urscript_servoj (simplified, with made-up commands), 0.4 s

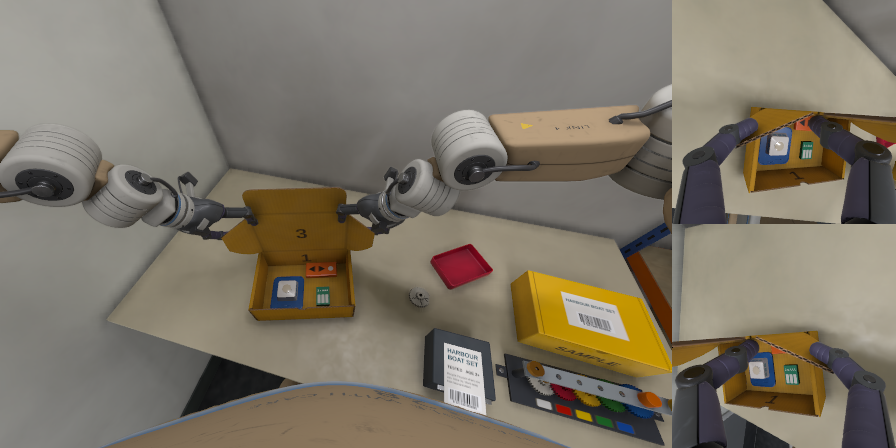R joints 93 19 -102 106 -54 -22 -86, 443 -44 212, 39 36 -85, -12 -89 -43, 50, tips 0 -33 146, 0 34 147. L joints 101 51 -115 121 -44 -17 -100, 432 217 213, 42 -32 -85, 19 -88 43, 51, tips 0 33 146, 0 -34 147. Torso joints 597. Base. Head 0 52. Camera 93 1 659, 62 0 -79, 0 -100 0
right: servoj([1.6225, 0.3343, -1.7784, 1.8460, -0.9489, -0.3864, -1.5059])
right: rq_move(154)
right: set_thumb([0.000, -0.033, 0.146])
right: set_index([0.000, 0.034, 0.147])
left: servoj([1.7711, 0.8846, -2.0085, 2.1039, -0.7632, -0.3052, -1.7477])
left: rq_move(153)
left: set_thumb([0.000, 0.033, 0.146])
left: set_index([0.000, -0.034, 0.147])
set_torso([0.597])
set_base([0.000, 0.000, 0.0000])
set_head([0.0010, 0.9010])

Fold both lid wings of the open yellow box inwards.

right: servoj([1.5719, 0.3476, -1.7317, 1.9327, -0.9766, -0.5316, -1.1806])
right: rq_move(153)
right: set_thumb([0.000, -0.034, 0.146])
right: set_index([0.000, 0.033, 0.147])
left: servoj([1.7299, 0.9271, -1.9782, 2.1909, -0.7359, -0.4235, -1.4592])
left: rq_move(155)
left: set_thumb([0.000, 0.034, 0.146])
left: set_index([0.000, -0.032, 0.146])
set_base([0.000, 0.000, 0.0003])
